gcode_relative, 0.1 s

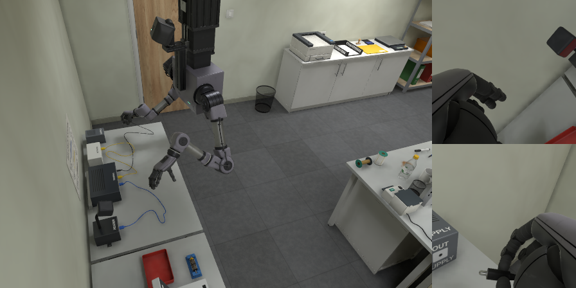R 308 -536 132, 43 -7 -90, 20 -96 18, 0, tips 16 35 109, 22 55 110, 5 45 62, -12 43 55, -28 40 51. L 417 400 427, 14 40 -90, -99 3 -14, 96, tips 15 12 123, 26 -105 124, 5 -106 125, -16 -106 122, -40 -102 103. Base. Camera 795 1339 1535, -44 -62 -65, -84 54 6

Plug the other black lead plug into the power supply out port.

M100 (base) 9.3 -8.5 0.6
